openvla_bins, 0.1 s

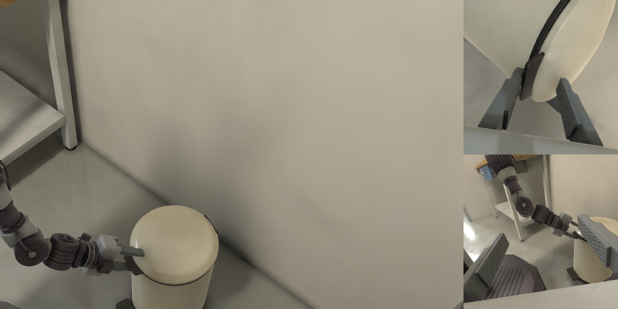R -293 413 1029, -30 -72 62, 95 -23 20, 104. L -259 287 1448, 69 23 69, 59 -72 -36, 48. Camera 1689, 14 -63 -77

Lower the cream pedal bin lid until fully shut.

128 128 128 128 128 128 255 128 128 128 128 128 128 117
